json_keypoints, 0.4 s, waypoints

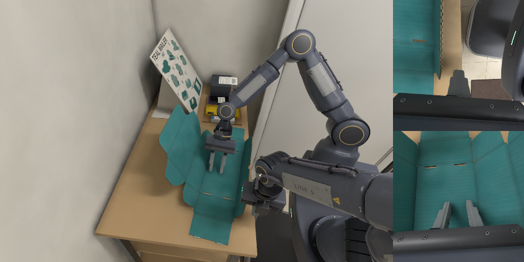R 468 3 18, -4 59 -81, 100 8 1, 30. L 308 145 57, 0 0 -100, -100 -7 0, 0. Base. Camera 387 474 680, 23 -68 -70, -95 -33 0
{"right": {"points": [473.1, -67.5, 115.2, 443.4, 0.9, 18.0, 493.2, 4.8, 18.3]}, "left": {"points": [308.2, 145.1, 177.3, 298.1, 144.0, 57.3, 318.1, 145.5, 57.3]}, "base": [0.0, 0.0, 0.000]}

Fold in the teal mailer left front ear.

{"right": {"points": [471.4, -65.9, 104.9, 441.5, 0.6, 6.4, 491.3, 4.7, 6.7]}, "left": {"points": [320.3, 152.8, 151.2, 331.4, 146.5, 31.5, 351.1, 148.0, 34.9]}, "base": [0.2, 0.6, 0.000]}
